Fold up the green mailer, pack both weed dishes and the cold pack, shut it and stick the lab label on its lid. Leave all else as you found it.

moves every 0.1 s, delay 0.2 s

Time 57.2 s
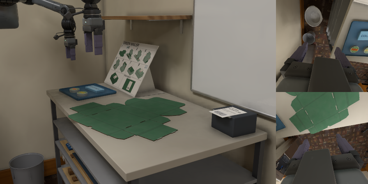C515 R454539534500600500547500412094e419445474 L390570714500600500547500412094e325472731

hold
R500498500 L500498500
R500494500e500494500 L500494500e500494500
R500488500e500487500 L500488500e500487500
R500482500e500482500 L500482500e500482500
R500478500e499479500 L500478500e499480500
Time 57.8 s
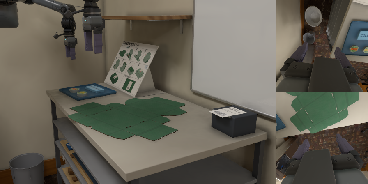C515 R454537534500600500547500412094e419444473 L390568714500600500547500412094e325471731

R500475500e498478500 L500475500e499479500
R500477500e499480500 L500477500e499479500
R500481500e501481500 L500481500e500481500
R500481500e501480500 L500481500e501480500
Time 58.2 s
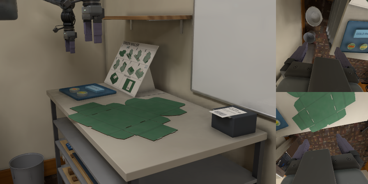C515 R454526534500600500547500412094e418433473 L390557714500600500547500412094e325460731

R500479500e500479500 L500479500e500479500
R500479500e500479500 L501479500e500479500
R500479500e500479500 L500480500e500479500
R500480500e500479500 L500480500e500479500
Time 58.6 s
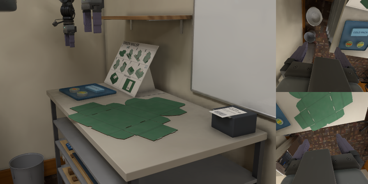C515 R454518534500600500547500412094e418426473 L390549714500600500547500412094e325453731

R500480500e500480500 L500480500e500479500
R500481500e500480500 L500480500e500480500
R500480500e500480500 L500480500e500481500
R500479500e500480500 L500480500e500480500
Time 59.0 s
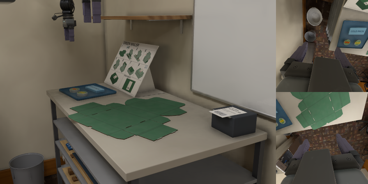C515 R454509534500600500547500412094e418417473 L390540714500600500547500412094e325444731

R500480500e500480500 L500480500e500480500
R500482500e501480500 L500481500e500480500
R500484500e502481500 L500484500e501480500
R500489500e502486500 L500489500e502485500
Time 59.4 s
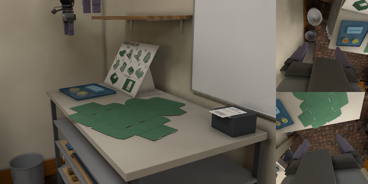C515 R454500534500600500547500412094e418408473 L390531714500600500547500412094e325435731

hold
hold
hold
hold
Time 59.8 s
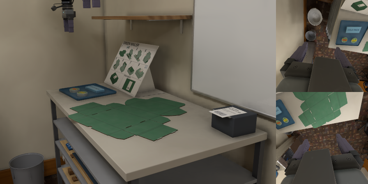C515 R454496534500600500547500412094e419402473 L390528714500600500547500412094e325429731

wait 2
R501500500
R502503499501501500500
R504507498502503500500
R506511498503504499500e499516492
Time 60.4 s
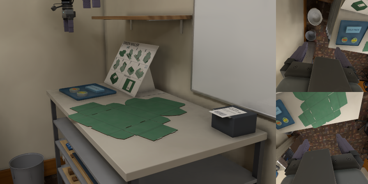C515 R454496534500600500547500412094e419402473 L390528714500600500547500412094e325429731

R509516498504505499500e499523489
R509521497504506499500e500529490
R509526497504507500500e501534490
R508532499504507500500e502539492
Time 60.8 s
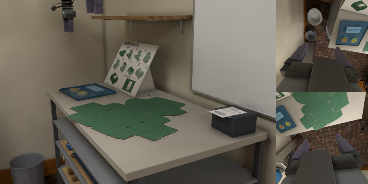C515 R457502532501600506541505409094e419409470 L390528714500600500547500412094e325429731

R507538502504507500500e502543494
R503543506504507501500e503548498
R500546510503505502500e504551501
R497550515502504502500e506551507
